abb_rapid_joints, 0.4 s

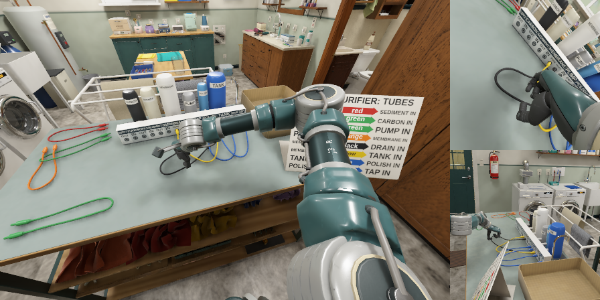R joints 100 54 -113 110 -125 56 -111, 575 -179 898, 0 0 -100, 100 1 0, 15, tips 17 26 106, 17 68 108, 7 44 74, -10 40 66, -21 39 60. Torso joints 652. Base. Head -36 43. Camera 120 -53 1379, 59 -43 -68, -59 -81 0
MoveAbsJ [100.0,54.2,-112.8,109.6,-125.2,55.9,-111.0], vmax, fine, tool0;
g_MoveTo 14.6;
Set_thumb [16.9,26.1,106.5];
Set_index [17.2,67.7,107.7];
Set_middle [6.6,43.8,74.2];
Set_ring [-9.6,40.2,65.8];
Set_little [-21.0,38.9,59.6];
Set_torso [652.0];
Set_base [0.0,0.0,0.0];
Set_head [-35.9,42.9];

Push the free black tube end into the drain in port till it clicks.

MoveAbsJ [95.3,51.7,-113.2,107.9,-130.6,54.2,-106.6], vmax, fine, tool0;
g_MoveTo 10.2;
Set_thumb [16.9,28.0,106.2];
Set_index [17.3,65.6,107.5];
Set_middle [6.9,43.7,74.0];
Set_ring [-9.4,40.1,65.7];
Set_little [-20.6,39.1,59.5];
Set_base [-0.1,0.1,0.0];
